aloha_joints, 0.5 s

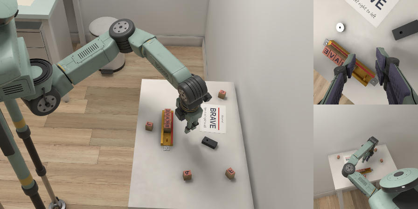R joints -20 107 88 97 83 104 -88, 700 -190 87, 11 27 -96, 23 -94 -25, 38. Torso joints 588. Base. Camera 313 -937 1052, 24 65 -72, 94 -34 0
[-0.355, 1.865, 1.533, 1.699, 1.447, 1.816, -1.541, 0.32, 0.588, 0.000, 0.000, 0.000]

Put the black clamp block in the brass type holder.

[-0.312, 1.769, 1.479, 1.498, 1.455, 1.747, -0.664, 0.32, 0.588, 0.000, 0.000, 0.000]
